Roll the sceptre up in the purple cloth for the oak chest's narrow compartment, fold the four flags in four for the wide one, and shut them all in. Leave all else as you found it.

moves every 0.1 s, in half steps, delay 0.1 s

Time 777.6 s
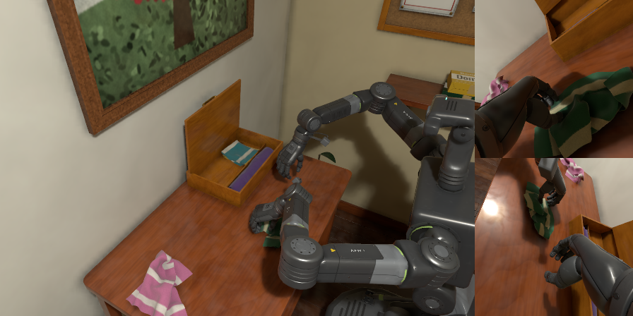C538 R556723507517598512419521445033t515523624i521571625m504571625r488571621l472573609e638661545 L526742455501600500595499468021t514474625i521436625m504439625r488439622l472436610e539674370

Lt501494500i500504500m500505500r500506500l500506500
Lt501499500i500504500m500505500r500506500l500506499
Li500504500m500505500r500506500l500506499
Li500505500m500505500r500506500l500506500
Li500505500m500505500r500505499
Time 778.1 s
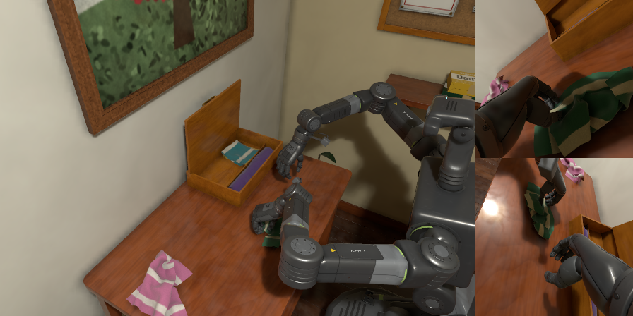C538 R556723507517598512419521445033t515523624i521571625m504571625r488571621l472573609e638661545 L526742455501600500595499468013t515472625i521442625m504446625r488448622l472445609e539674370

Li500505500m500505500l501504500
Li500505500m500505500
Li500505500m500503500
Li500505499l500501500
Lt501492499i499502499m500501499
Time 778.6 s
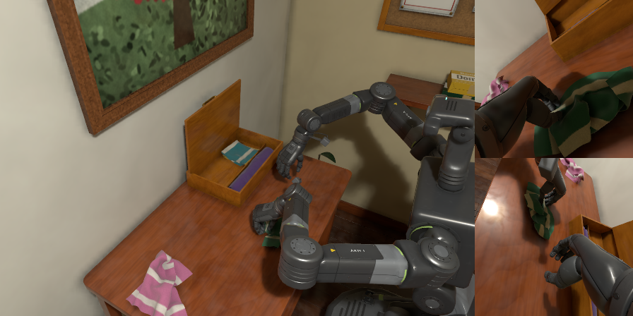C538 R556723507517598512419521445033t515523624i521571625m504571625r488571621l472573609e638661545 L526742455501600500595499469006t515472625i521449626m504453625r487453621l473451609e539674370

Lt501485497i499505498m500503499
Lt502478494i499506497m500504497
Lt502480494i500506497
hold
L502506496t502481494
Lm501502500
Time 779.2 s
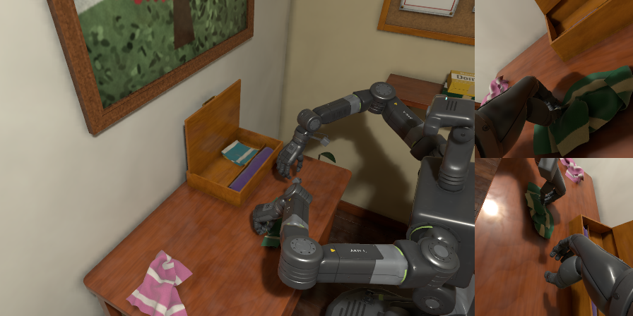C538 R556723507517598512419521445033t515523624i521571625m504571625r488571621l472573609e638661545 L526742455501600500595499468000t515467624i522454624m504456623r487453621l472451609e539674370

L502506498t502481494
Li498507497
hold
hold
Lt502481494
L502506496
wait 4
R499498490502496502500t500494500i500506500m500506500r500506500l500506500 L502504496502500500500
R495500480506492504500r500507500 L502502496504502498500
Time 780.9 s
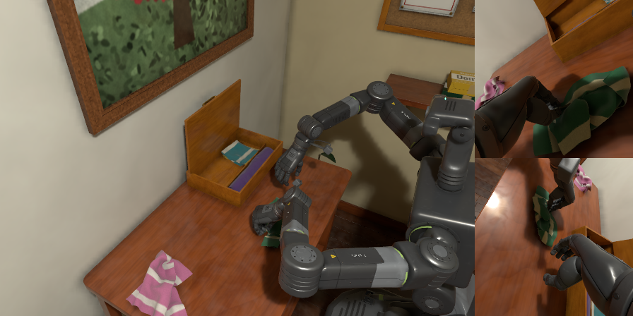C538 R554724499509597523426522437045t515517624i521577625m504577625r488578621l472579609e633658542 L526741455503600507594499465000t515466624i521453624m505455625r487453621l472451609e539675365

R491506455513480511500 L500492498512506495500
R491504455513480511500 L500492498510506495500
R493506455513480509500 L498492496510506497500
R491510457512482507500 L498492496512508495500
R488516461508488506500e470496474 L498490498516510493500
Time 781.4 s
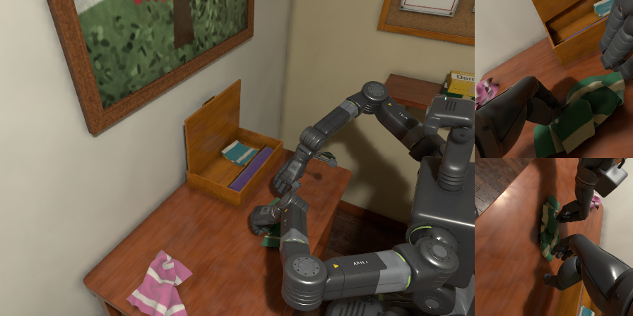C538 R551726488495593536437525427045t515517624i521577625m504577625r488578621l472579609e626656536 L526740455508598516591499459000t515466624i521453624m504455625r487453621l472451609e540677358

R488522465504494504500 L498492496519512491500
R490526469 L500494496519514491500
R493536480 L500494498512510493500
R497540490 L502496500506504496500
R500536500 L502498500
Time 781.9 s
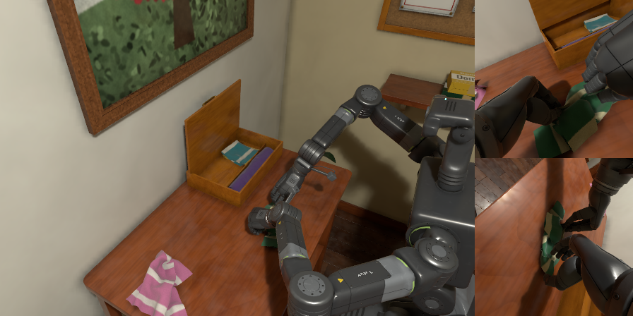C538 R547732479491592539440526424045t515517624i521577625m504577625r488578621l472579609e619657530 L525738454517594529587499450000t515466624i521453624m504455625r487453621l472451609e542679350

R504526502
R504512500
hold
hold
hold
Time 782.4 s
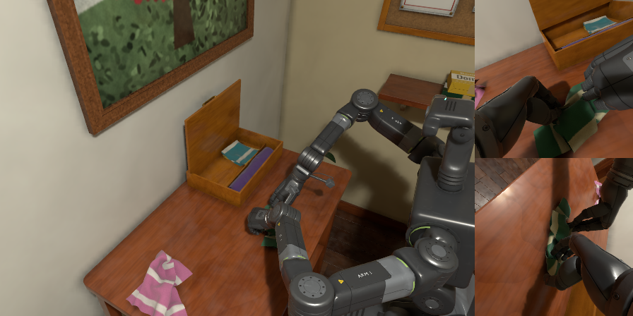C538 R547738479491592539440526424045t515517624i521577625m504577625r488578621l472579609e617660530 L525738454518594530586499450000t515466624i521453624m504455625r487453621l472451609e543680349

hold
hold
L504498502
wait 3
R504498506
R505500512
R509500519
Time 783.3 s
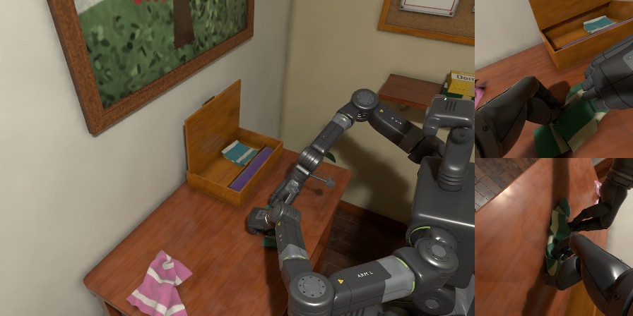C538 R547738480491592539440526424045t515517624i521577625m504577625r488578621l472579609e617660531 L525738454518594530586499450000t515466624i521453624m504455625r487453621l472451609e542680349

R511498523
R511498525e515498513
R511498525e513498511
R511498525e515500513
R511498525e515502513
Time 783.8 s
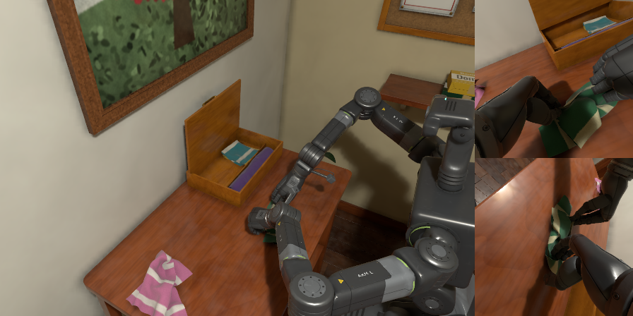C538 R549739485491592539440526424045t515517624i521577625m504577625r488578621l472579609e621660534 L525738454518594530586499450000t515466624i521453624m504455625r487453621l472451609e543680349

R509498525
R509500525
R509500525
R507498524
R507498520
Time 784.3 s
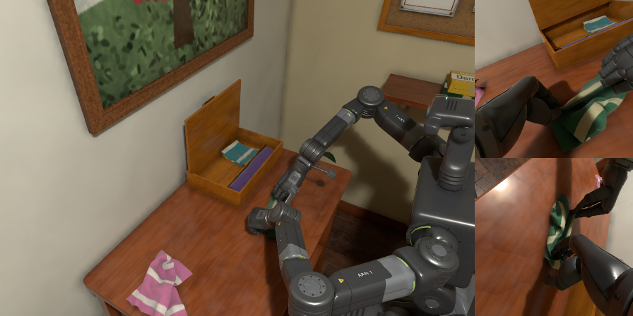C538 R551739492490592539440526424046t515517624i521578626m504577625r488578621l472579609e625661538 L525738454518594529586499450000t515466624i521453624m504455625r487453621l472451609e543679349

R507498514
hold
R502498502
hold
Ri500497499
hold
R504498502
R504498506i500498500
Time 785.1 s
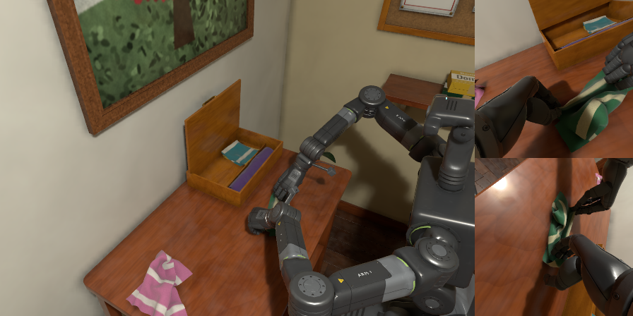C538 R551739494491592539440526424045t515517624i521577625m504577625r488578621l472579609e627662539 L525738454518594529587499450000t515466624i521453624m504455625r487453621l472451609e543679349

R505498512
R507500520
R509500525
R509498525
R507496524i500501500
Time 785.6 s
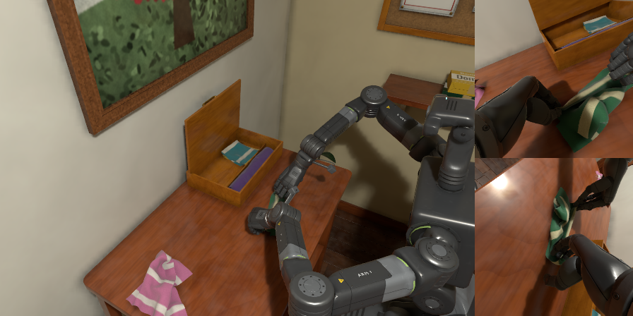C538 R553739499491592539440526424045t515517624i521576625m504577625r488578621l472579609e630662541 L525738454518594529587499450000t515466624i521453624m504455625r487453621l472451609e543679349

R507496524
R508498527e512500507
R507498522
R505498514
R504496506
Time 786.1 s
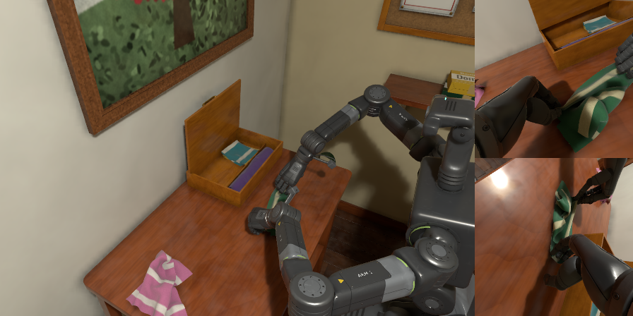C538 R554739505491592539440526424045t515517624i521577625m504577625r488578621l472579609e634663544 L525738454518594529586499450000t515466624i521453624m504455625r487453621l472451609e542680349

R502498502
L502498500
hold
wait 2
R504498504498500498500
R503498510494500496500
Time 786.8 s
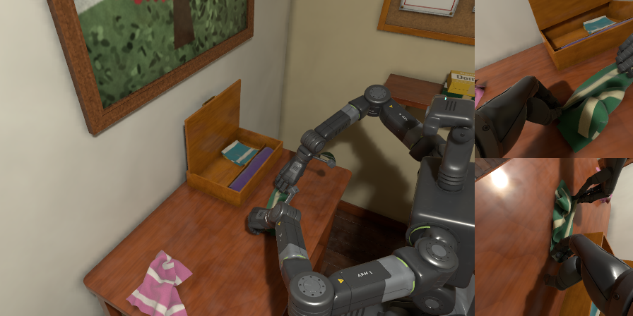C538 R554739506491592539440526424045t515517624i521577625m504577625r488578621l472579609e635663544 L525738455518594529587499450000t515466624i521453624m504455625r487453621l472451609e542680349

R505498520490500493500
R507500524487500491500
R506500526487500491500
R507500524489498491500
R509498525489498491500
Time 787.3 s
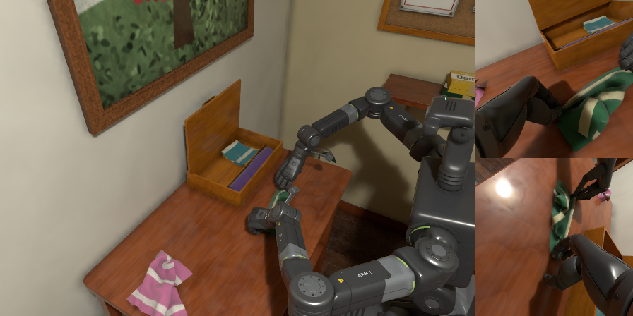C538 R555739510497595530442523422045t515517624i521577625m504577625r488578621l472579609e637667546 L525738455518594529586499450000t515466624i521453624m504455625r487453621l472451609e542680349

R509498525490500493500
R511500525490500495500
R509500523490498495500e508508504
R509500521492500496500
R505498514494500496500
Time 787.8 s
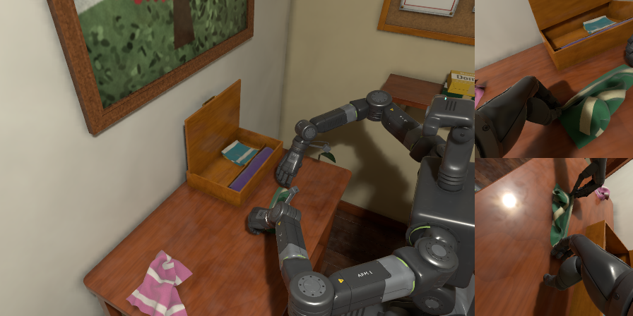C538 R557740517502598521444518419045t515517624i521577625m504577625r488578621l472579609e640671548 L525738455518594529586499450000t515466624i521453624m504455625r487453621l472451609e542680349

R504498506
hold
hold
R502492500498506502500t500505500i500495500m500495500r500495500l500495500
R504484502496514502500t500510500i500490500m500489500r500489500l500490500
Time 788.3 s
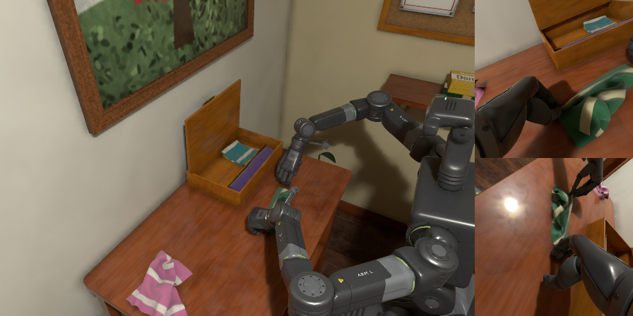C538 R558740518504598518445517418045t515517624i521577625m504577625r488578621l472579609e640672549 L525738455518594529586499450000t515466624i521453624m504455625r487453621l472451609e542680349

R506476504494522502500t500505500i500499500m500499500r500494500l500495500
R504472504492528502500t500500501i500500501m500499500r500499500
R500476500490532503500t500502500i500497500m500497500r500498500l500498500
R498482494492534504500t501505499i500496500m500496500
R496486492496534504500t501515496i500492498m500494499
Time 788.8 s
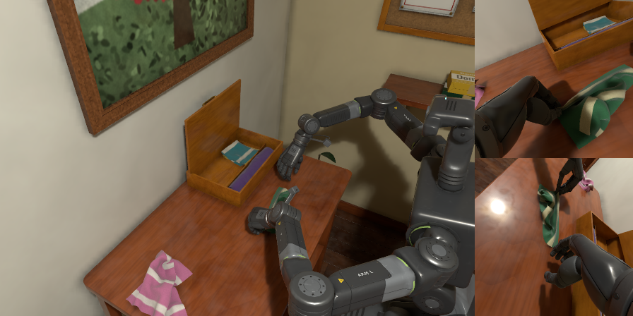C538 R558735519505599511429511431035t515522625i521572626m504572625r488571622l472573609e645670550 L525738455518594529586499450000t515466624i521453624m504455625r487453621l472451609e543680349

R496486492496534504500t500501500i500499500m500499500e508476498
R495488490496534502500t500505499i500497499m500498499 Le500494502
R495490490498534502500t499495502i500501501m500500501
R493490488498532504500t500502500i500499500m500499500
R495494486496532504500t501509498i500496499m500497499
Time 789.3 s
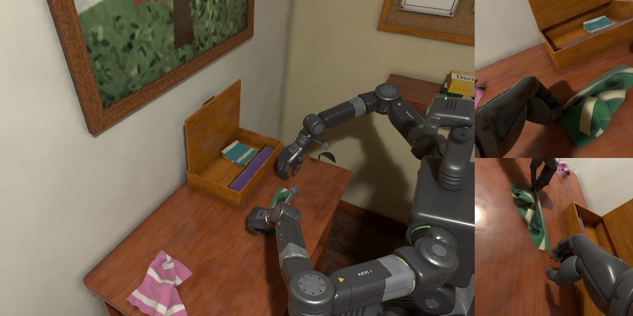C538 R556732517505600506411507456021t515531623i521566625m504567625r488568621l472570609e647663549 L525738455518594530586500450000t515466624i521453624m504455625r487453621l472451609e543679350

R493492488496534504500t500498500i500500501m501500500
R493494488498534502500i500501501m500501501
R493496486498534502500t499492502m500502501
R491500483500534502500
R491502483500534502500
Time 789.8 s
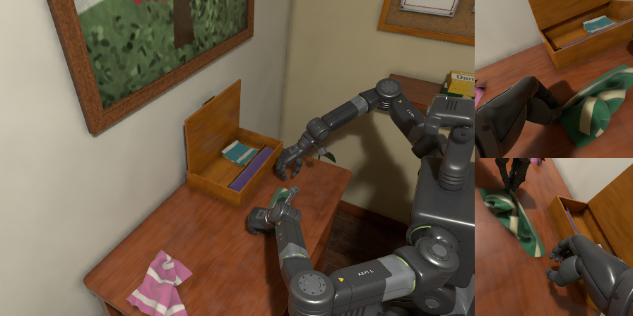C538 R554731513504600501401504484023t515528624i521566626m504567626r488568621l472570609e645658547 L525738455518594529586499450000t515466624i521453624m504455625r487453621l472451609e543679350

R491502481502534502500e477500491
R491504481502534502500e471504488
R489508479502534502500e463504484
R489508479502534502500
R491508479502534502500
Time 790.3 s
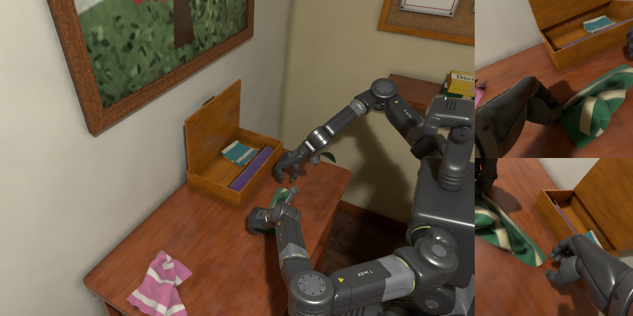C538 R551733509503600501401502515025t515527625i521566626m504567625r488568621l472570609e638656544 L525738455518594529586499450000t515466624i521453624m504455625r487453621l472451609e542679350

R491508481504534502500
R491510481504534500500
R491508483502528500500
R495504490500518502500
R498502494500510502500
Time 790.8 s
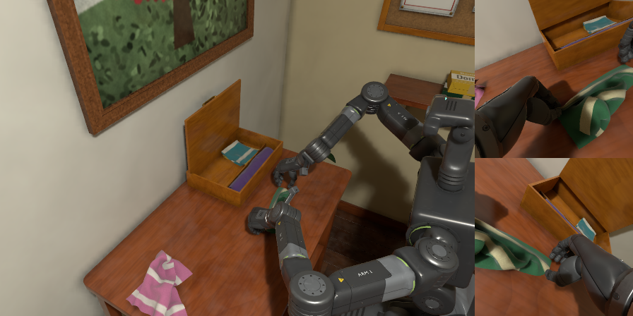C538 R548735504502600503410501543025t515527625i521566626m504567625r488568621l472570609e628657538 L525738454518594529586499450000t515466624i521453624m504455625r487453621l472451609e542679350

hold
hold
hold
R502502500
R502508500e494500496
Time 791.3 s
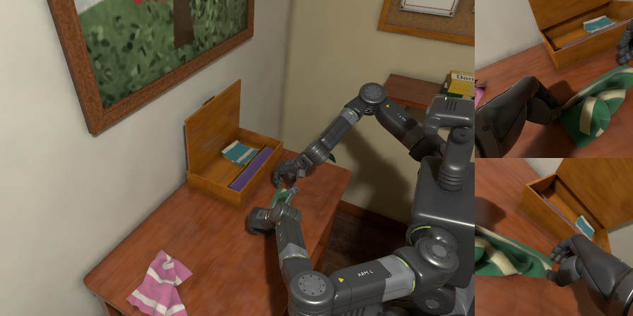C538 R548736503502600503412500547025t515527625i521566626m504567625r488568621l472570609e626657537 L525738454518594529586499450000t515466624i521453624m504455625r487453621l472451609e542679350

R502514502
R502516502
R502520500
R502520500
R500516500
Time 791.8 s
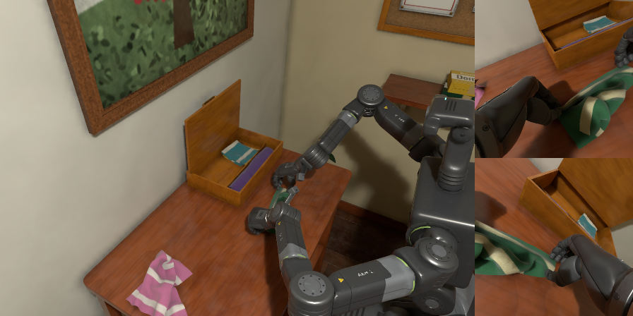C538 R548741503502600503412500547025t515527625i521566626m504567625r488568621l472570609e625659537 L525738454518594529586499450000t515466624i521453624m504455625r487453621l472451609e542679350

R502512500
Ri500501500
R502508500500500498500
Rt501500500
hold
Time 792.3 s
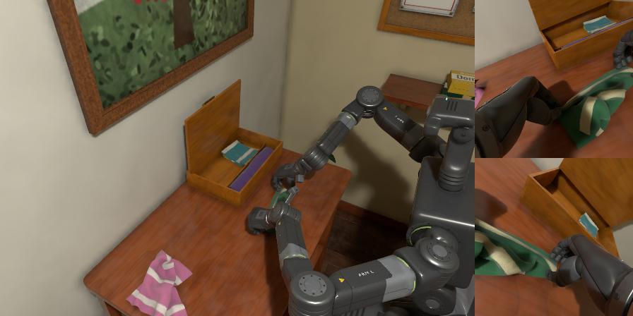C538 R547742503502600503412500547025t514526624i521566625m504567625r488568621l472570609e624660537 L525738454518594530586499450000t515466624i521453624m504455625r487453621l472451609e542679350

Rt501504500i500498500m500497500r500498500l500497500
Rt501506500i500496500m500495500r500495500l500495500
Rm500495500l500495500
Rt501506500i500495500m500495500r500495500l500494500
Rt501506500i500495500m500495500r500495500l500494500
Rt501506500i500495500m500495500r500495500l500494500
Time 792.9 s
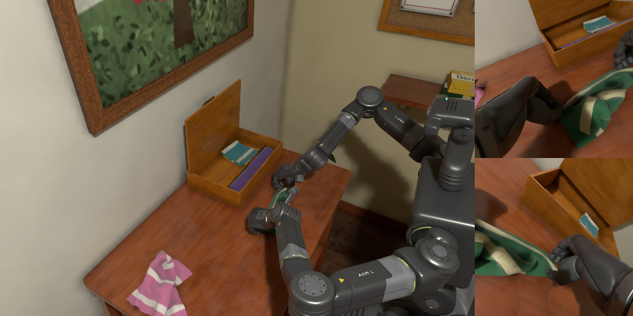C538 R547742503502600503412500547018t514529625i521562625m504562625r488563621l472564609e624660536 L525738454518594530586499450000t515466624i521453624m504455625r487453621l472451609e542679350

Rt501507500i500495500m500495500r500495500l501494500
Rt502508499i500495500m500495500r500495500l501494500
Rt502503499i500495500m500495500r500495500l500494500
Ri500494500m500494500r500495500l500494500
Ri500494500m500494500r500495500l500494500
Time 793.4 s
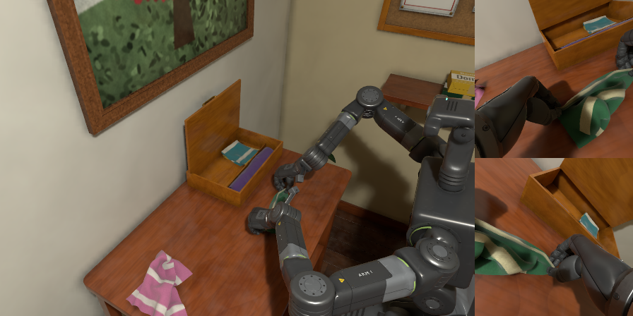C538 R547742503502600503412501547005t514535625i521555626m504554626r488555622l472555610e624660536 L525738454518594530586499450000t515466624i521453624m504455625r487453621l472451609e542679350

Ri500494499m500494500r500495500
Rt501505499i500497499m500499499r500495500
Rt501513497i500495498m500498498
Rt502520493i499491496m500497497
Rt503521493i499490496m500496498
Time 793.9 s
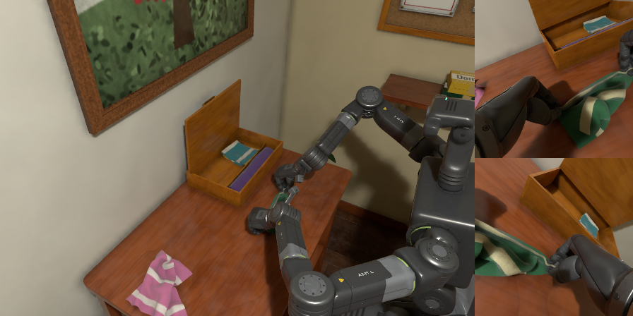C538 R547742503502600503412500547000t515535624i521549625m504548625r488548622l472549610e624660536 L525738454518594530586499450000t515466624i521453624m504455625r487453621l472451609e542679350

Rt503521492m501495498
Rm501496498
Rt503521492i499489495
hold
hold
R504506502
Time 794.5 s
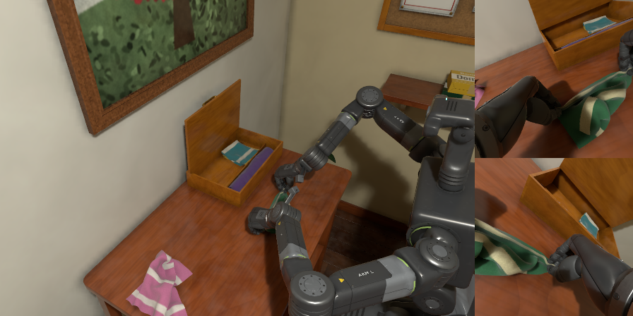C538 R547742503502600503412500547000t515538624i521550625m504548625r488547622l472549610e624660536 L525738454518594530586499450000t515466624i521453624m504455625r487453621l472451609e542679350

hold
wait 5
R506496500 L502490500
R508482500500500500500 L504480500498502502500
R510462499498500502500 L506466502496502504500
R514446497e518470503 L508458502494502504500
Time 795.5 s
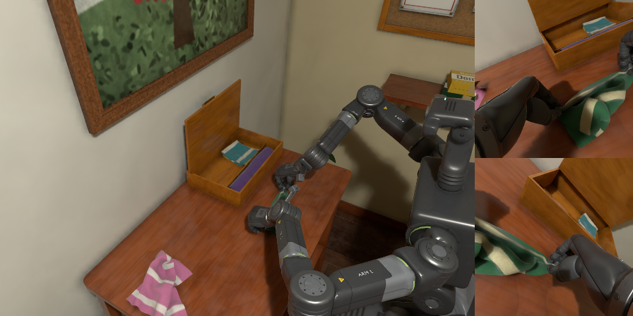C538 R548740503502600503412500547000t515538624i521550626m504548625r488547622l472549610e625660537 L525736454517594528586500449000t515466624i521453624m504455625r487453621l472451609e543678349

R516442497e520466499 L510454505494502504500
R516442499498500500500e524470503 L512452505496502504500
R516446503498498500500e528472506 L514452507496502504500
R516444505498498502500 L513450509496502504500
R520444505498498502500 L515448509498502504500
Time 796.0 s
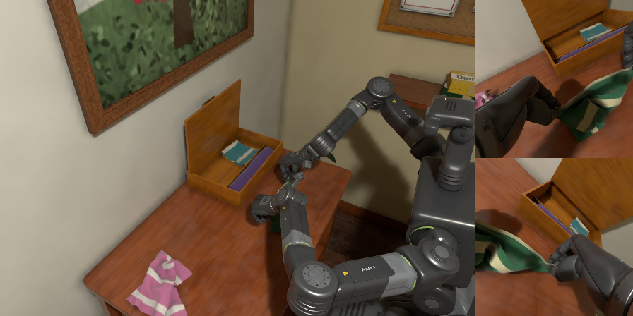C538 R551725503501600501412500547000t515538624i521550626m504548625r488547622l472549610e631652538 L528724456514596524585500448000t515466624i521453624m504455625r487453621l472451609e543672351

R520446505498498500500 L516448507498502504500
R520444505498498500500 L516448507498504504500e503468510
R520446507498498500500 L515448509498504504500
R522446507498498502500 L519450509498502504500
R525448510498498502500 L523450511498502504500
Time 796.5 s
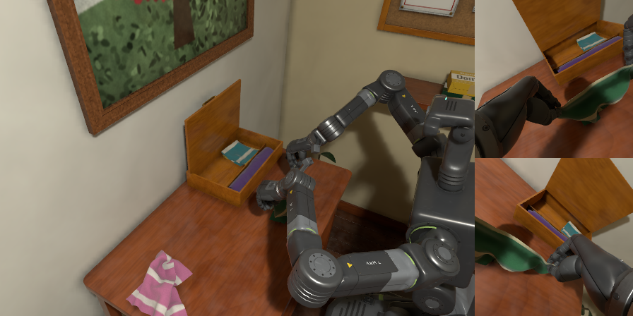C538 R556711505500600499411500545000t515538624i521550626m504548625r488547622l472549610e640646540 L531711458512597522584502446000t515466624i521453624m504455625r487453621l472451609e543664354

R531454512498498500500e542484509 L531456512498502504500
R539460514498498500500 L537460514
R543464515 L543464515500500502500
R547466515498498500500 L547468517
R547468517498498500500 L547468517500500502500
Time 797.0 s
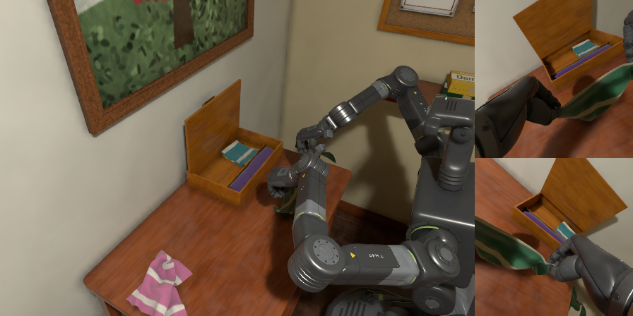C538 R565700508499600498410500544000t515538624i521550626m504548625r488547622l472549610e652644543 L540700461509597521583504445000t515466624i521453624m504455625r487453621l472451609e544658358

R547470517 L547470517
R545470515500498500500 L547468517498502502500
R545468515498498500500 L547468515e510466531
R545468517 L545468515500500502500
R547468515 L545468515500500504500
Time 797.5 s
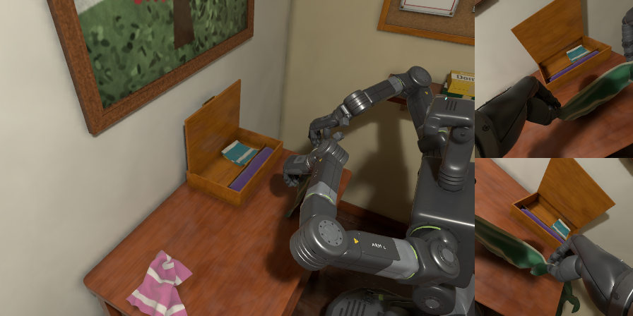C538 R577693513499600496409500542000t515538624i521550626m504548625r488547622l472549610e666646547 L552692466508598519583504444000t515466624i521453624m504455625r487453621l472451609e545650366

R547468515500498500500e552508505 L547468515
R543470515 L545470515500502502500
R535476512498498500500 L537476512
R526480508 L528482508
R514488503 L514488503
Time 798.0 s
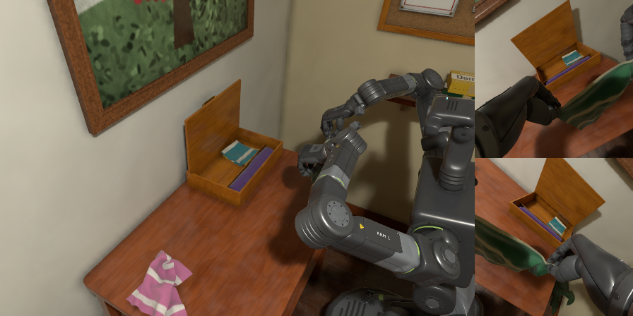C538 R588686517498600495409500541000t515538624i521550626m504548625r488547622l472549610e679649549 L563685470506598519582506444000t515466624i521453624m504455625r487453621l472451609e548643373

hold
hold
hold
hold
hold
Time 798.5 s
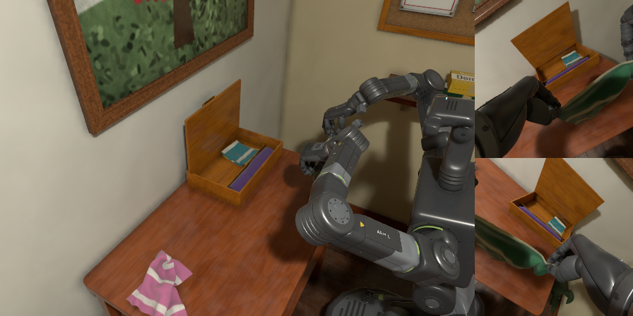C538 R589685517499600495409501541000t515538624i521550626m504548625r488547622l472549610e680650549 L564685471506598519583506444000t515466624i521453624m504455625r487453621l472451609e549642375

L500498496
R500498496 L498498494
hold
hold
hold
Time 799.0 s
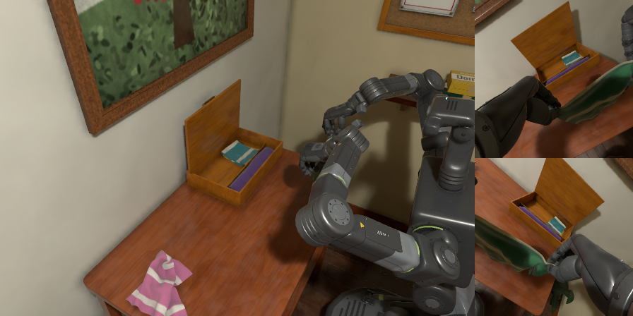C538 R589685517499600495409501541000t515538624i521550626m504548625r488547622l472549610e680649549 L564685470506598519583506444000t515466624i521453624m504455625r487453621l472451609e549642374

hold
hold
hold
hold
hold
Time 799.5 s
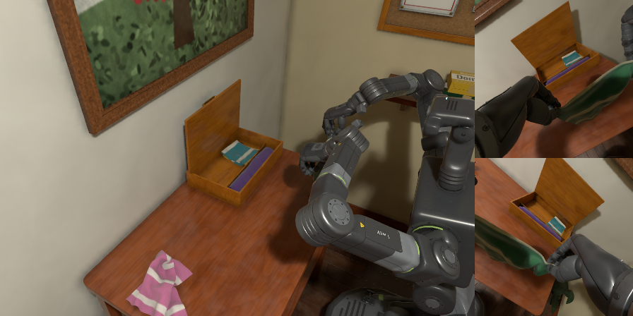C538 R589685517499600495409501541000t515538624i521550626m504548625r488547622l472549610e680649549 L564685470506598519583506444000t515466624i521453624m504455625r487453621l472451609e549642374

hold
hold
hold
hold
hold
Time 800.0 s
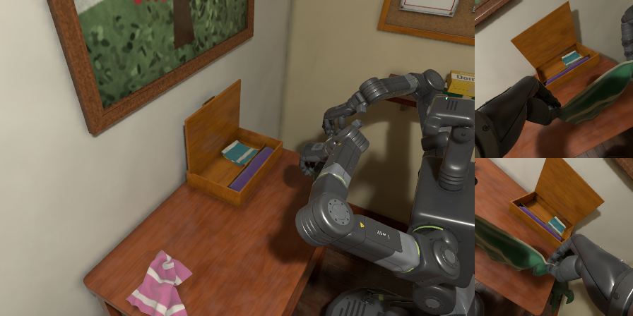C538 R589685517499600495409501541000t515538624i521550626m504548625r488547622l472549610e680649549 L564685470506598519583506444000t515466624i521453624m504455625r487453621l472451609e549642374

hold
hold
hold
hold
hold
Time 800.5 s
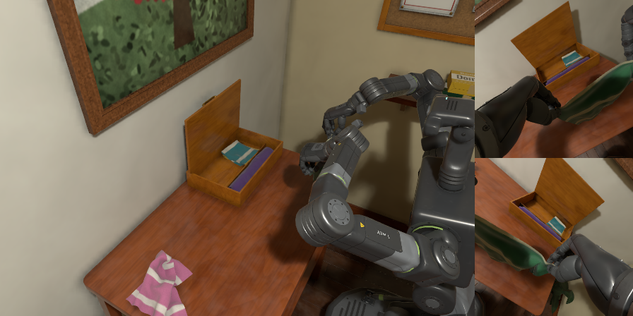C538 R589685517499600495409501541000t515538624i521550626m504548625r488547622l472549610e680649549 L564685470506598519583506444000t515466624i521453624m504455625r487453621l472451609e549642374

hold
hold
hold
hold
hold
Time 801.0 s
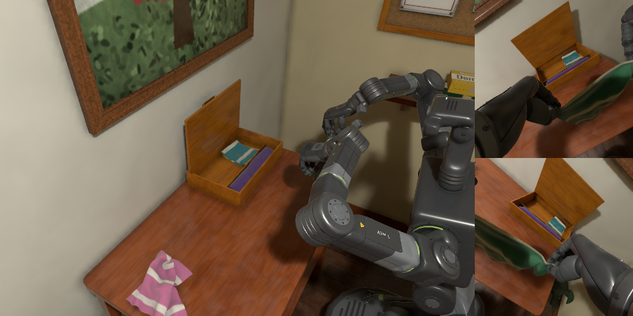C538 R589685517499600495409501541000t515538624i521550626m504548625r488547622l472549610e680649549 L564685470506598519583506444000t515466624i521453624m504455625r487453621l472451609e549642374

hold
hold
hold
hold
hold
hold
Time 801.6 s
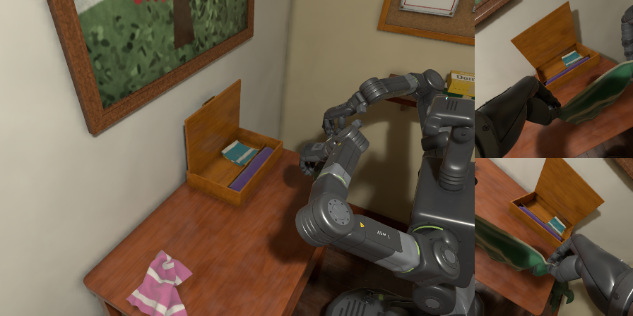C538 R589685517499600495409501541000t515538624i521550626m504548625r488547622l472549610e680649549 L564685470506598519583506444000t515466624i521453624m504455625r487453621l472451609e549642374

hold
hold
hold
hold
R502496496506500504500 L502498496502500502500
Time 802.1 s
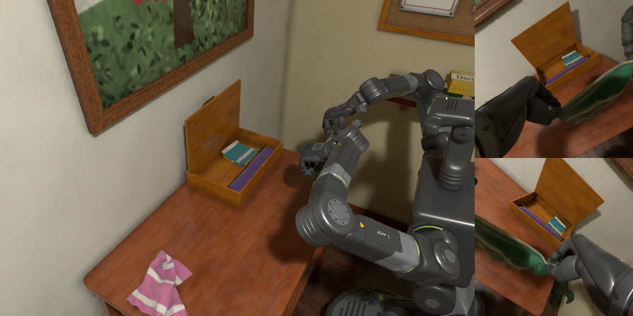C538 R589685517499600495409501541000t515538624i521550626m504548625r488547622l472549610e680649549 L564685470506598519583506444000t515466624i521453624m504455625r487453621l472451609e549642374

R502496496511500509500 L502498496502502502500
R504496494517500511500 L500498496502504504500
R504498494521500513500e502512506 L500498496502504504500
R504498496523500515500 L500498496504504504500
R504500498523502515500 L500498496504504502500
